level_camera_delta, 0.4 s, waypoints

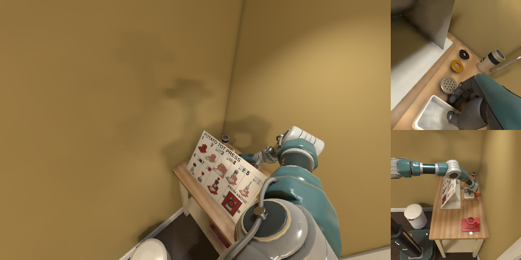R 316 766 532, 0 100 -2, -65 2 76, 13, tips 15 33 124, 24 61 125, 6 61 125, -10 40 66, -21 39 59. Base. Camera 802, 0 64 77, 100 0 0

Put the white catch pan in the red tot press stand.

R500504500500500500491t500504500i500496500m500495500r500500500l500500500 B500500500
